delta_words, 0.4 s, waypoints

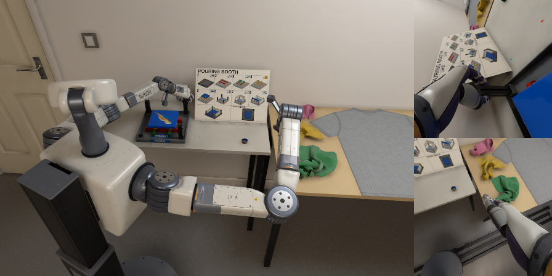R 239 791 896, -54 84 2, 68 42 60, 28, tips 55 104 74, 27 141 101, 4 153 102, -18 145 98, -40 123 85. L -129 930 1427, 5 84 54, -100 5 2, 18, tips 14 -28 124, 24 -61 125, 6 -62 125, -10 -43 56, -22 -42 51. Base. Camera 1846, 0 65 76, 100 1 0

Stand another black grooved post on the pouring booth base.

R away 3 tipaway 0 close 1t501500501i500503496m500499501r500500500 L away 2 tipaway 0 close 15t505481495i498508498m499508498r500500500l500500500 B500499500
